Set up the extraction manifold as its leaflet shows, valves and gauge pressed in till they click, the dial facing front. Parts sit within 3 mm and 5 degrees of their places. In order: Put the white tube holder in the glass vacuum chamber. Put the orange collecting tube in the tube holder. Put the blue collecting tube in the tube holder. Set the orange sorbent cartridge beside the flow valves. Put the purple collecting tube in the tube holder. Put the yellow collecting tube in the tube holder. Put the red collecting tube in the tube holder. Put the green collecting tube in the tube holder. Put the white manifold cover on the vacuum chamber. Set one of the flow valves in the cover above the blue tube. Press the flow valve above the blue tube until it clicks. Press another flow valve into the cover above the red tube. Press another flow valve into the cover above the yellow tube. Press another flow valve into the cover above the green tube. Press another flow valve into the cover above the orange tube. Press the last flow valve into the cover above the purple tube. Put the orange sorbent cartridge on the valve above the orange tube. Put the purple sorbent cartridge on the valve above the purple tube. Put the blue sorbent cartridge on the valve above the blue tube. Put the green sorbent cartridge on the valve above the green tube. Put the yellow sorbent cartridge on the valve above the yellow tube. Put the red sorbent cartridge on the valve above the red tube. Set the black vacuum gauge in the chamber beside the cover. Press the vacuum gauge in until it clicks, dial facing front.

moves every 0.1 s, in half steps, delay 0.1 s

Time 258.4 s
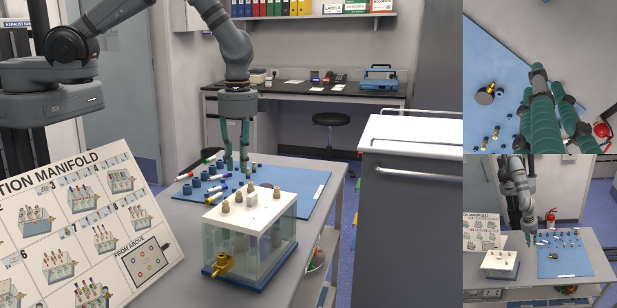C518 R504587501499600500453500412030e466468501

R513522600500496498500
R513522602500496500500
R513522602502496500500
R515522600502496498500
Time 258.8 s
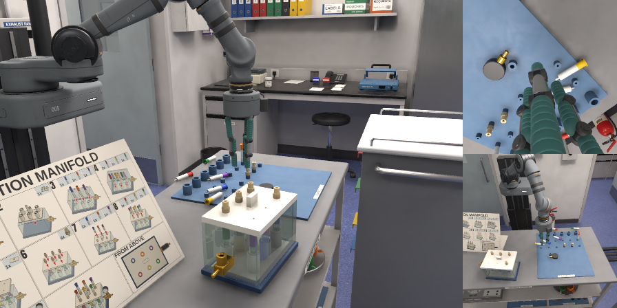C518 R507591520500600500456500410030e470473517

R513522600500496498500
R513522600500496500500
R515522602500496498500
R515524596502496498500
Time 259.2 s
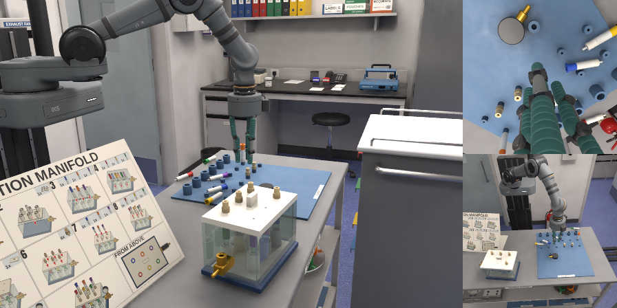C518 R510596542500600500459499409030e472481533

R509534570
R506542540
R504530516
R502510504
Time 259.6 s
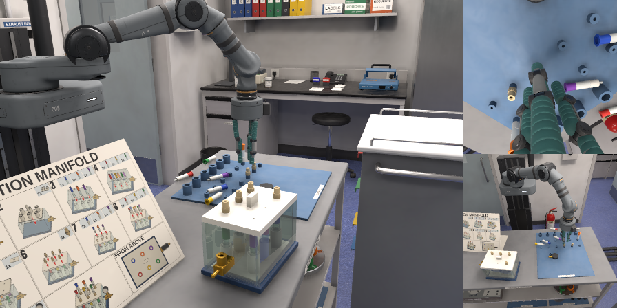C518 R512604561500600500460500408030e473490544

hold
hold
hold
R502514500
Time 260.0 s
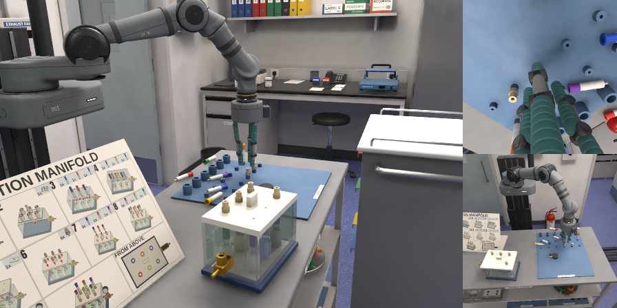C518 R513605562500600500460500408030e473491545

R502528498
R500532498
R500524500
R500514502
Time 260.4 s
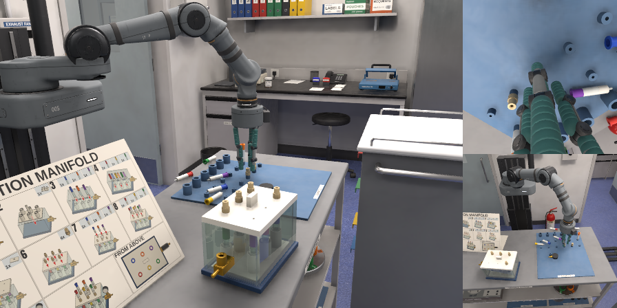C518 R513610561500600500460500408030e474495545

hold
R500500500
R500500500500498500470
R500500500
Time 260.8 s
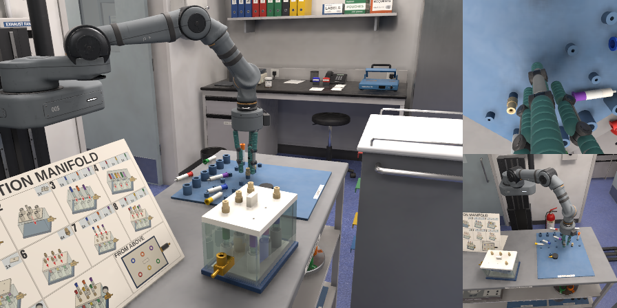C518 R513612562500600500460500408030e474496545

hold
hold
hold
hold
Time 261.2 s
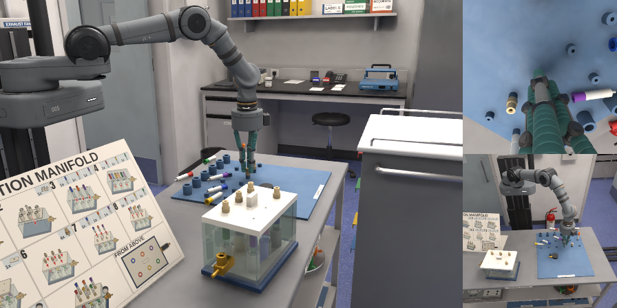C518 R513612562500600500461500408013e474496545

hold
hold
hold
hold
R500466498
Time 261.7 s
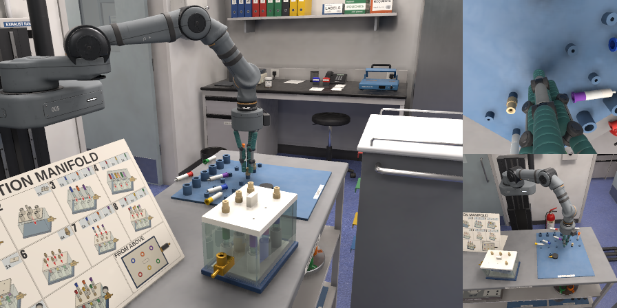C518 R513612562500600500461500408011e474496545

R500432492
R500412476
R500414456
R501430430
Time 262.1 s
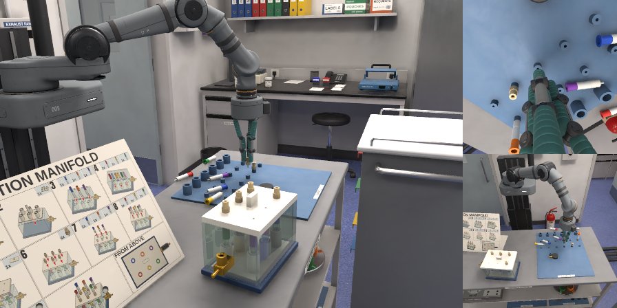C518 R513600560501600501461501408011e472486542

R503450412
R503468400
R503480396
R503484396
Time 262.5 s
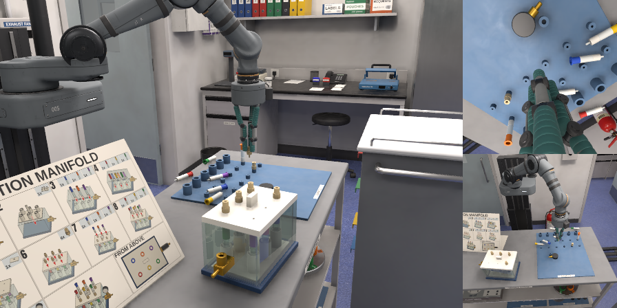C518 R513588542501600501461501408011e470475529

R503484396
R503484396498500500500
R503484396
R503484398
